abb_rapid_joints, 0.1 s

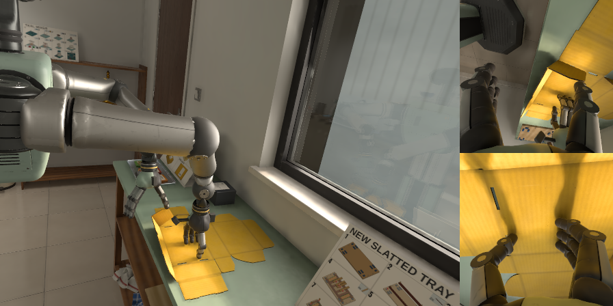R joints 87 8 -126 74 -53 7 75, 555 -62 20, 1 1 -100, 10 100 1, 67, tips 0 -42 145, 23 39 147, 0 42 147, -23 41 147. L joints 82 39 -104 115 -63 -9 -8, 424 105 100, -1 -21 -98, 99 16 -4, 126, tips 0 76 145, 23 -74 146, 0 -74 147, -23 -74 147. Torso joints 830. Base. Camera 145 -817 669, 52 80 -31, 85 -50 15
T_ROB_R: MoveAbsJ [87.3,7.6,-126.1,73.9,-53.3,6.7,75.1], vmax, fine, tool0;
T_ROB_R: g_MoveTo 66.8;
T_ROB_R: Set_thumb [0.0,-42.0,144.9];
T_ROB_R: Set_index [23.0,38.8,146.6];
T_ROB_R: Set_middle [0.0,42.4,146.8];
T_ROB_R: Set_ring [-23.0,41.2,146.8];
T_ROB_L: MoveAbsJ [82.3,39.4,-104.0,115.1,-63.4,-9.3,-8.5], vmax, fine, tool0;
T_ROB_L: g_MoveTo 126.1;
T_ROB_L: Set_thumb [0.0,75.9,145.0];
T_ROB_L: Set_index [23.0,-74.1,146.4];
T_ROB_L: Set_middle [0.0,-74.3,146.6];
T_ROB_L: Set_ring [-23.0,-74.0,146.7];
Set_torso [830.0];
Set_base [0.0,0.0,0.0];

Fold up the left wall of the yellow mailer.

T_ROB_R: MoveAbsJ [85.4,6.7,-127.2,72.1,-52.3,6.1,74.4], vmax, fine, tool0;
T_ROB_R: g_MoveTo 51.8;
T_ROB_R: Set_thumb [0.0,-36.0,145.1];
T_ROB_R: Set_index [23.0,35.9,147.6];
T_ROB_R: Set_middle [0.0,42.5,147.8];
T_ROB_R: Set_ring [-23.0,40.8,146.5];
T_ROB_L: MoveAbsJ [86.2,47.6,-101.7,118.3,-65.7,-3.0,-12.1], vmax, fine, tool0;
T_ROB_L: g_MoveTo 125.8;
T_ROB_L: Set_thumb [0.0,76.8,144.9];
T_ROB_L: Set_index [23.0,-74.0,147.0];
T_ROB_L: Set_middle [0.0,-73.6,147.1];
T_ROB_L: Set_ring [-23.0,-73.9,146.8];
Set_torso [828.5];
